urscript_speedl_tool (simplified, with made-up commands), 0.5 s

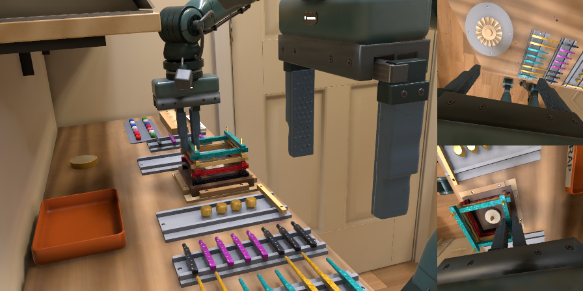R -66 243 742, 0 100 0, -96 0 -29, 9. L 82 120 298, 0 100 0, -28 0 96, 110. Base. Camera 322, -2 32 95, 100 6 0

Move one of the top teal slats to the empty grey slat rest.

right: speedl(in_tool([0.000, 0.000, -0.047, 0.00, 0.00, 0.00]), a=5)
right: rq_move(255)
left: speedl(in_tool([0.000, 0.000, 0.000, 0.00, 0.00, 0.00]), a=5)
left: rq_move(0)
set_base([0.000, 0.000, 0.000])
